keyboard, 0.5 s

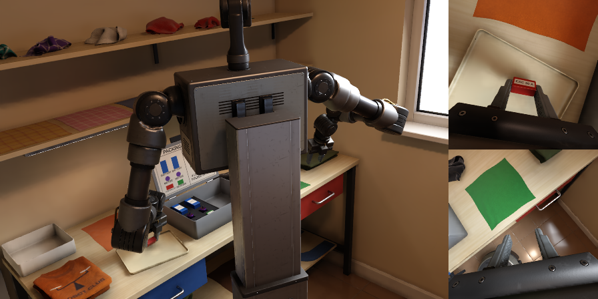R 349 762 1749, -14 90 40, 95 0 32, 46. L -357 930 1443, -21 96 20, 70 1 72, 43. Base. Camera 1746, -3 36 93, 100 7 0

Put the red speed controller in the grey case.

L> d2 f4 s3 i12 j12 x8
